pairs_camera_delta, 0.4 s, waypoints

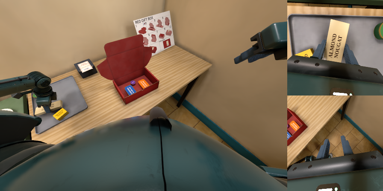R 335 -120 314, 6 13 99, 100 -8 -5, 33. L -559 68 564, -41 67 62, -42 -74 53, 49. Base. Head 7 55. Camera 534, 0 -58 -82

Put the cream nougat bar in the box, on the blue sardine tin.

R: position x=+1 y=+0 z=+0 rotation rx=+0.1 ry=+0.1 rz=+0.1 | L: position x=+33 y=-54 z=-70 rotation rx=+0.3 ry=+4.4 rz=+6.1 grip=-9 | base forward=+0 left=+0 turn_left=+0.0
